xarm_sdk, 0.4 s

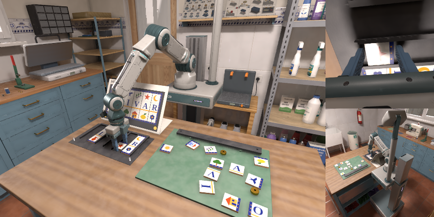R 639 -97 15, 0 0 -100, -100 -2 0, 57. Base. Camera 1148 423 531, -79 -44 -43, -47 88 -3
arm.set_servo_cartesian([639.2, -97.4, 15.1, -179.8, 0.2, -88.9])
arm.set_gripper_position(440)
base.move(0.0, 0.0, 0.0)

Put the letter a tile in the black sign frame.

arm.set_servo_cartesian([639.5, -97.2, 28.0, -179.7, 0.1, -88.8])
arm.set_gripper_position(439)
base.move(0.2, 0.0, 0.0)
